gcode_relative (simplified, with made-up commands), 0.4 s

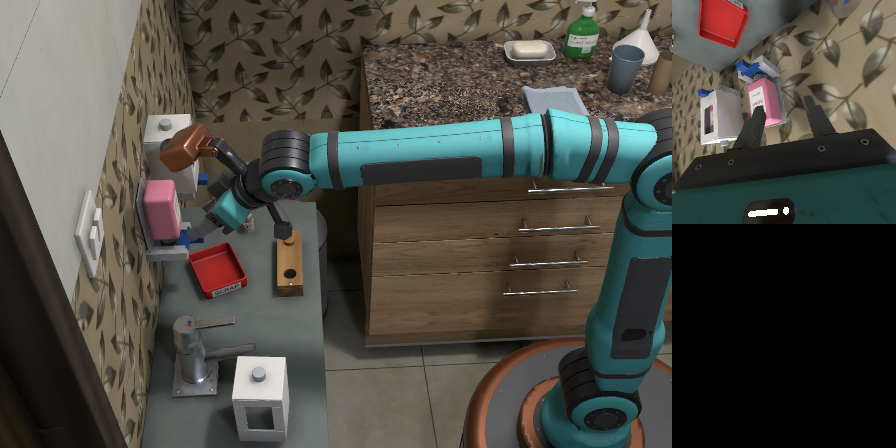R 798 105 282, 70 -2 -71, 5 100 3, 54. Camera 365 931 1202, 17 -68 -72, -97 -24 0

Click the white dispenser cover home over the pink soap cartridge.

G91 G1 X-41.0 Y56.8 Z-17.0 A-1.4 B3.4 C-15.3 S50.8
